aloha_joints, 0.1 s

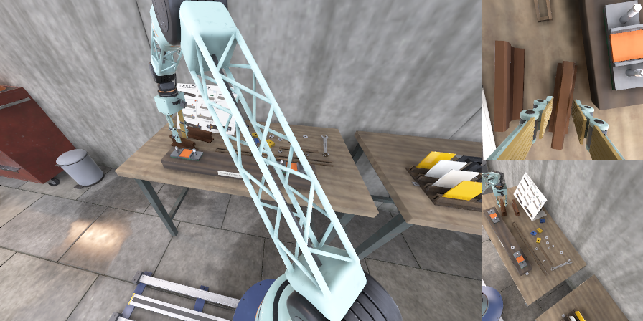R joints -15 45 74 0 60 -27, 922 243 81, 0 0 -100, -67 74 0, 41. Torso joints 10. Base. Head -20 42. Camera 59 182 597, 70 -25 -66, -34 -94 0
[-0.265, 0.792, 1.297, 0.002, 1.055, -0.474, 0.23, 0.010, 0.000, 0.000, 0.000, -0.344, 0.727]

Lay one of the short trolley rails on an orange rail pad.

[-0.266, 0.799, 1.311, 0.002, 1.031, -0.473, 0.23, 0.010, 0.000, 0.000, 0.000, -0.343, 0.727]
